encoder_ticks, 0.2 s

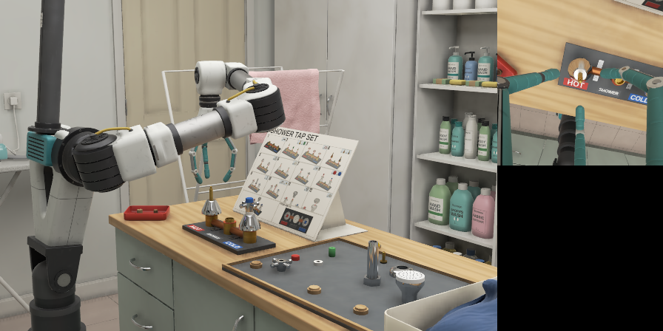R joints 112 21 -87 90 -75 98 0, 491 35 1034, 0 0 -100, -32 -95 0, 71, tips 0 -42 199, 36 21 199, -36 21 199. Torso joints 275. Base. Camera -575 -1607 1430, 58 79 -18, 81 -59 -1
3322,2282,1056,3075,1196,3165,2047,71,0,-42,199,36,21,199,-36,21,199,275,0,0,2048

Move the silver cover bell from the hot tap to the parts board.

3311,2284,1051,3083,1187,3155,2049,71,0,-42,199,36,21,199,-36,21,199,275,0,0,2048
